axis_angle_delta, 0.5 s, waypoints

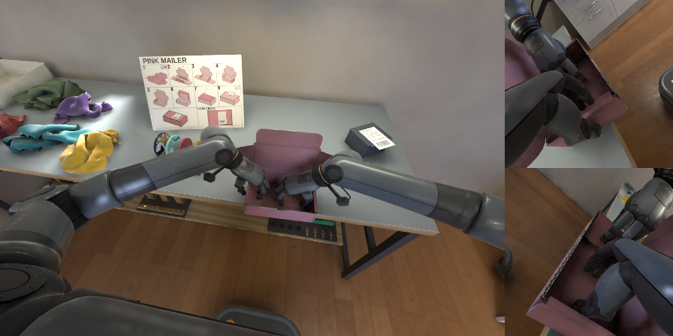R 487 -56 19, 0 3 -100, -4 100 3, 50, tips 17 13 123, 27 80 124, 6 80 124, -16 80 121. L 482 84 47, 0 6 -100, -3 100 6, 34, tips 17 -27 124, 26 -77 124, 6 -79 125, -13 -40 67. Base. Head 10 50. Camera 123 13 608, 63 11 -77, 17 -98 0

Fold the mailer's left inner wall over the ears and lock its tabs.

right position: 0.0 0.0 -0.9; rotation: 0.95 0.26 0.14 1.1; gripper: 4.8; thumb: -0.2 0.2 0.1; index: 0.0 0.0 0.0; middle: 0.0 0.1 0.0; ring: 0.0 0.0 0.0
left position: 0.1 0.5 -0.2; rotation: 0.38 0.93 0.01 0.2; gripper: 2.9; thumb: 0.0 -0.4 0.0; index: 0.0 0.0 0.1; middle: 0.0 0.1 -0.1; ring: 0.0 0.0 0.0
base: 0.0 0.0 0.0
